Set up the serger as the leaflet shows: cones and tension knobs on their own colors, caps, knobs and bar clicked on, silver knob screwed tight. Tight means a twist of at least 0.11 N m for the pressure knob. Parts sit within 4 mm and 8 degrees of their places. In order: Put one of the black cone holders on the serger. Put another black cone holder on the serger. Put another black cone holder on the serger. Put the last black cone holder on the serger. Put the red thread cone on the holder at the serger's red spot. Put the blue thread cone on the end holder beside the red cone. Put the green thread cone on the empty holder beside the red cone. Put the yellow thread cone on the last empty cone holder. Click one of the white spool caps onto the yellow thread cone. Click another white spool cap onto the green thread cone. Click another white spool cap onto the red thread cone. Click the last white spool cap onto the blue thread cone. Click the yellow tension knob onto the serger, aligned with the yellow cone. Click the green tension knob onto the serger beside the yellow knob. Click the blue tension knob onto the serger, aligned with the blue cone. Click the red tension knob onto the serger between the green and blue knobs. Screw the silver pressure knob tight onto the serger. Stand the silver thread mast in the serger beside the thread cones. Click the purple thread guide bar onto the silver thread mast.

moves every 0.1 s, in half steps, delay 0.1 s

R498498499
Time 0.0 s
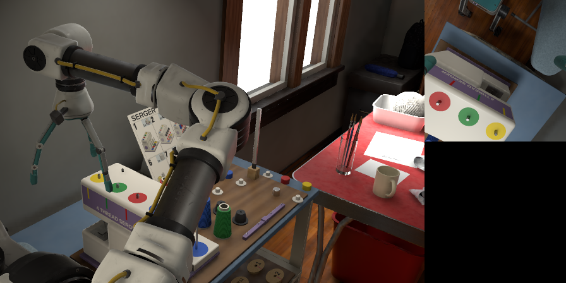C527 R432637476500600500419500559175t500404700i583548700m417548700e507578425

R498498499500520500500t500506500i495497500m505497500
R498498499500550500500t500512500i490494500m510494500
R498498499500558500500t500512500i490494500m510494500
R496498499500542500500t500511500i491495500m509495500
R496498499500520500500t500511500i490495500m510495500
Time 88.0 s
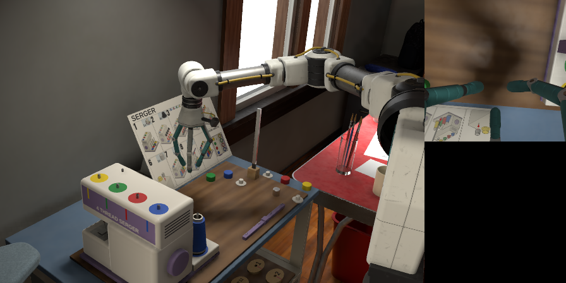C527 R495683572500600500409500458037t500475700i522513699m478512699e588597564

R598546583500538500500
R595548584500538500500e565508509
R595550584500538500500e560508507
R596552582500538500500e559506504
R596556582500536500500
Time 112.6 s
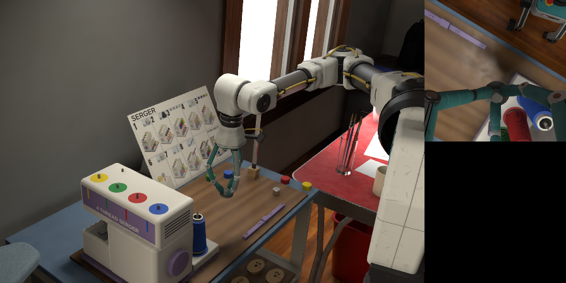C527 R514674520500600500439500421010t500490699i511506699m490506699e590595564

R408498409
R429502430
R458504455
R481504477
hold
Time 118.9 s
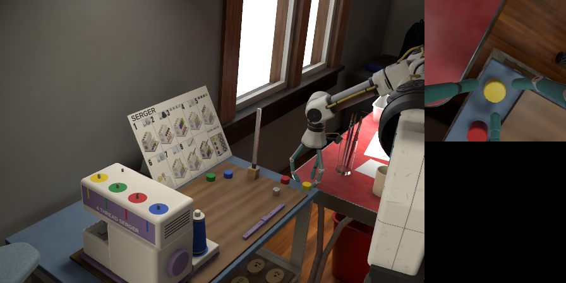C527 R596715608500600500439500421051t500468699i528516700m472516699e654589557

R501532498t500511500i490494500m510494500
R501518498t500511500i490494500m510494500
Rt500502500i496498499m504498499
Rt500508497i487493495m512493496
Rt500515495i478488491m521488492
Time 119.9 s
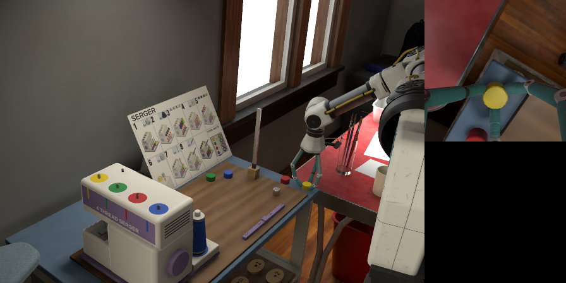C527 R596719608500600501439501421028t500480698i517510699m482510699e652591558

R489460491
R475442481
R449428466
R425420450
R406418438
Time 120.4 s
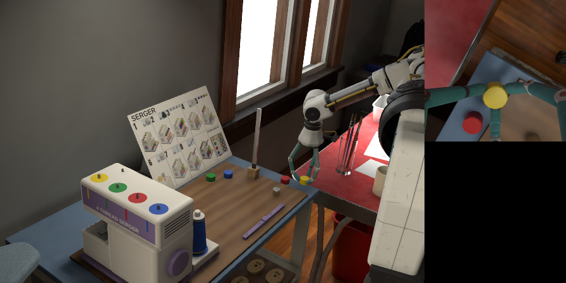C527 R590709604500600501439501421028t500480698i518510699m482510699e654588557

R399420435
R396424432
R394426431
R394428431
R392430431
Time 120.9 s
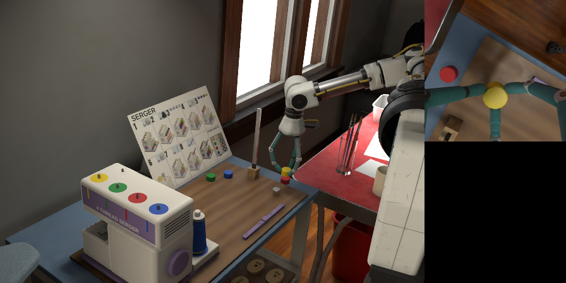C527 R569694591500600501439501421027t500480698i518510699m482510699e650590559

R392432431
R390432430
R391434428
R391434428
R389438427e413510523
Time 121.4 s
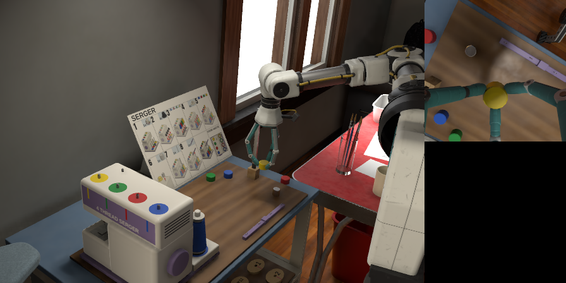C527 R547681577500600501439501421027t500480698i518510699m482510699e636594563

R389438427
R388440429
R389440427
R387442426
R387444426
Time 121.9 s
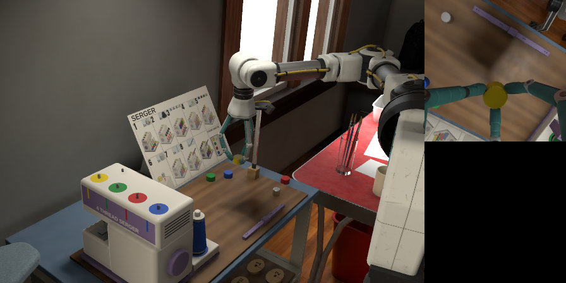C527 R524669563501600501439501421027t500480698i518510699m482510699e615595566

R386446426
R386448426
R386450424
R384450425e377486478
R386452424i477485490
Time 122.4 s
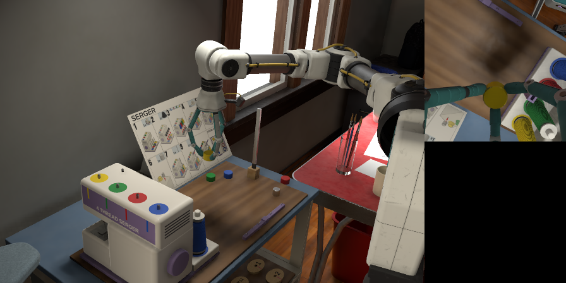C527 R501660548501600501439501421027t500480698i518510699m482510699e590595564

R384454423
R384456423
R383460422
R382464424
R383466422
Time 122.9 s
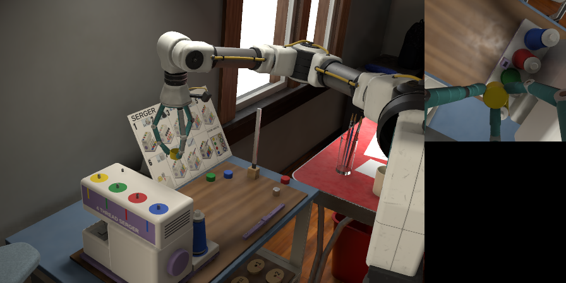C527 R477651533501600500439501421027t500480698i518510699m482510699e565591555

R383472422e382478424
R381476422
R381482422
R381488422
R381498422
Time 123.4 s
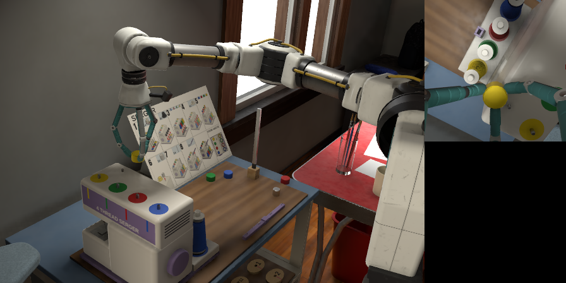C527 R453647518501600500439501421027t500480698i518510699m482510699e541588537

R384506423
R407512437
R436512455
R467508476
hold
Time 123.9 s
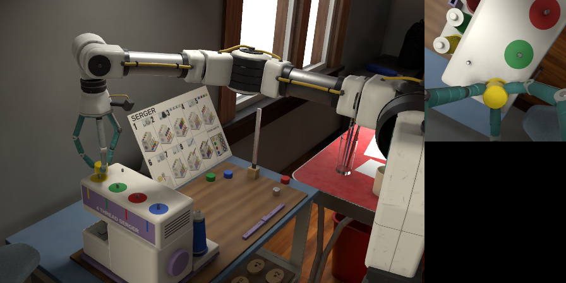C527 R435649506501600500439501421027t500480698i518510699m482510699e526587516

hold
hold
hold
hold
R503498499t500527490i464478481m535479483
R502500501t500539483i450470469m548472471
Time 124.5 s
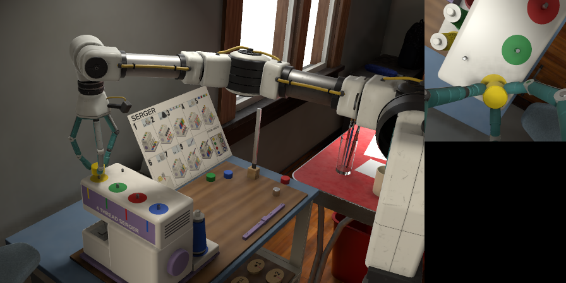C527 R435650506500600501439501421027t500480698i518510699m483510698e526587516

R502504501t500540482i449469468m549471470
R503506499
R503514497m549471470
R503520497i450468468
R503532497
